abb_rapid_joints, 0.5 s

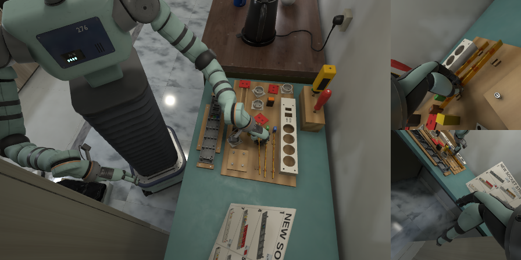R joints 34 29 -38 101 75 -82 12, 439 -50 109, 0 0 -100, 47 88 0, 81, tips 13 -10 103, 18 89 104, 3 90 105. L joints 16 36 -7 83 27 -90 93, 485 476 39, 4 6 -100, -55 -83 -7, 0, tips 13 -34 104, 18 -45 105, 3 -45 105. Torso joints 370. Base. Camera 769 163 819, -50 12 -86, 38 92 -9
T_ROB_R: MoveAbsJ [34.2,28.5,-38.1,101.3,74.6,-81.9,12.3], vmax, fine, tool0;
T_ROB_R: g_MoveTo 80.6;
T_ROB_R: Set_thumb [12.6,-10.4,103.3];
T_ROB_R: Set_index [17.8,89.0,104.3];
T_ROB_R: Set_middle [3.4,89.6,105.3];
T_ROB_L: MoveAbsJ [16.1,35.9,-7.5,83.3,26.5,-90.4,93.4], vmax, fine, tool0;
T_ROB_L: g_MoveTo 0.0;
T_ROB_L: Set_thumb [13.0,-34.3,104.2];
T_ROB_L: Set_index [17.5,-45.2,105.2];
T_ROB_L: Set_middle [3.4,-44.6,105.5];
Set_torso [370.4];
Set_base [0.0,0.0,0.0];

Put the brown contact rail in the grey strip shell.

T_ROB_R: MoveAbsJ [34.3,28.6,-38.1,101.4,74.6,-82.0,12.5], vmax, fine, tool0;
T_ROB_R: Set_thumb [12.6,-10.3,103.3];
T_ROB_L: MoveAbsJ [7.7,29.9,-4.0,106.6,30.5,-112.8,100.2], vmax, fine, tool0;
T_ROB_L: Set_thumb [14.6,-47.6,98.8];
T_ROB_L: Set_index [16.9,-36.6,101.9];
T_ROB_L: Set_middle [3.7,-39.0,102.4];
